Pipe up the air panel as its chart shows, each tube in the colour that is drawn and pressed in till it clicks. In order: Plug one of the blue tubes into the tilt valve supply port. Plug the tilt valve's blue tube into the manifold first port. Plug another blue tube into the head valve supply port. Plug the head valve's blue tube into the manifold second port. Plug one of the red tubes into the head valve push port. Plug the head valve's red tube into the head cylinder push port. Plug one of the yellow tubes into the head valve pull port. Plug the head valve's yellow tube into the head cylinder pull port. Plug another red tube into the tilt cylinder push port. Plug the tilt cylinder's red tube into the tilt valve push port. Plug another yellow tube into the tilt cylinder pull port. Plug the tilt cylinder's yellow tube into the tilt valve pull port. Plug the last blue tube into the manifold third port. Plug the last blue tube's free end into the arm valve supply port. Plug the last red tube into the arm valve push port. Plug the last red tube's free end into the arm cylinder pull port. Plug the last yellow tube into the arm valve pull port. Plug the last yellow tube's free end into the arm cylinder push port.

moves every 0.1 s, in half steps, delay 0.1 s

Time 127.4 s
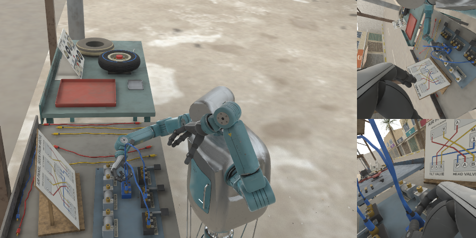C530 R461812642561545435426501432002t517534607i519558608m506545562e505791736 L514693531448581473538494408096t515512623i521394624m504394625e576711505

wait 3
R501506496502502490500
R503510493504502480500
R503508494503502484500
hold
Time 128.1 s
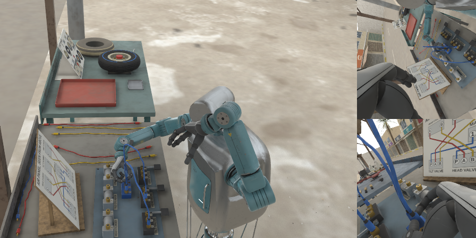C530 R462813642563542435426507433002t517534607i519558608m506545562e504791736 L514693531448581473538494408096t515512623i521394624m504394625e576711505

hold
hold
hold
hold
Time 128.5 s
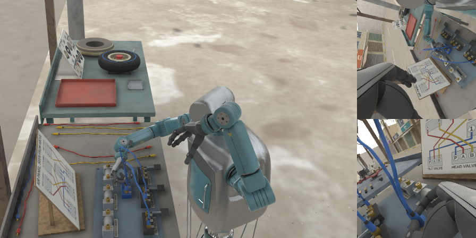C530 R462814641564541435426509434002t517534607i519558608m506545562e504791735 L514693531448581473538494408096t515512623i521394624m504394625e576711505

hold
hold
hold
hold
Rt501507497m500500501
